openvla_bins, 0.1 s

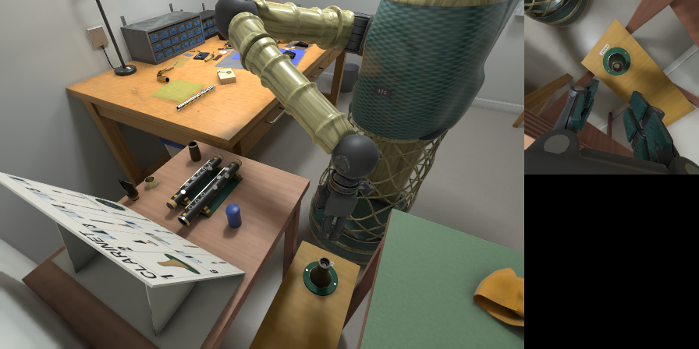R 168 131 643, -6 72 69, -5 69 -72, 51. Base. Camera 1369, -4 -72 -69

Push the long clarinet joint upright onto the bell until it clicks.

121 115 120 131 145 148 116 128 128 128
